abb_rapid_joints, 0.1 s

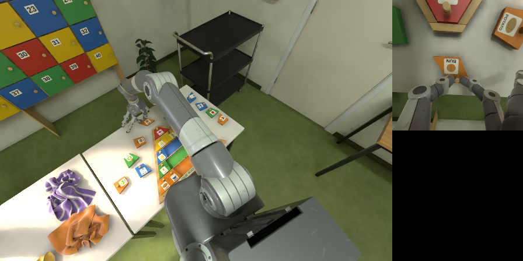R joints -4 76 18 55 -38 60 -101, 753 155 37, 0 0 -100, -30 95 0, 11, tips 0 -19 176, 30 124 157, 0 15 178, -30 125 157. Torso joints 840. Base. Camera 1 126 945, 47 -24 -85, -45 -89 0
MoveAbsJ [-4.2,76.4,17.7,55.0,-38.1,60.1,-101.1], vmax, fine, tool0;
g_MoveTo 10.5;
Set_thumb [0.0,-19.1,176.2];
Set_index [30.3,124.3,157.3];
Set_middle [0.0,14.7,178.2];
Set_ring [-30.3,124.6,157.0];
Set_torso [840.4];
Set_base [0.0,0.0,0.0];

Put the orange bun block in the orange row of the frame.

g_MoveTo 0.0;
Set_thumb [0.0,-0.9,167.6];
Set_index [30.3,117.6,163.0];
Set_middle [0.0,-13.2,164.1];
Set_ring [-30.3,117.6,163.0];
Set_base [0.2,0.0,0.0];
